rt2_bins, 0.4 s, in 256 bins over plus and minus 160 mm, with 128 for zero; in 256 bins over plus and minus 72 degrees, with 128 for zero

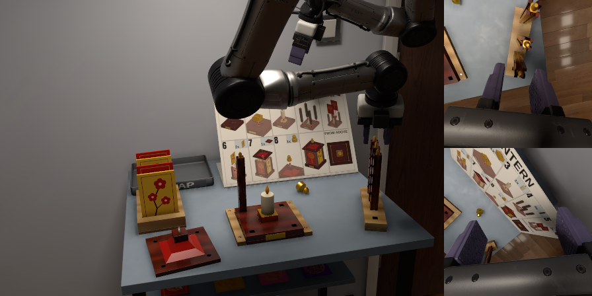R 363 -240 369, 34 -3 -94, 32 -94 14, 94. L 63 -87 217, 15 -27 -95, -89 -46 -1, 36. Base. Camera -301 895 593, 61 -70 -36, -77 -64 -6

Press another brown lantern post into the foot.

0 128 128 128 128 128 128 0 124 126 124 128 128 128 158 128 128 128
